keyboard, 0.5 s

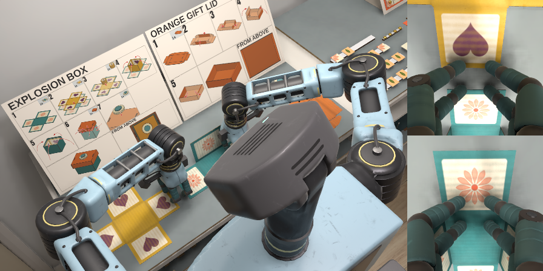R 18 1005 694, 0 100 0, 58 0 -81, 22, tips 18 -19 131, 19 19 131, -19 19 131, -19 -20 131. L -159 1005 565, -4 100 -3, -58 0 81, 23, tips 18 20 131, 19 -19 131, -19 -19 131, -19 19 131. Base. Camera 1870, -6 80 60, 100 8 0

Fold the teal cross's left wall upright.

R> z2 thumb 0 -1 0 ring 0 -1 1 L> d3 r22 w3 x1 ring 0 1 0
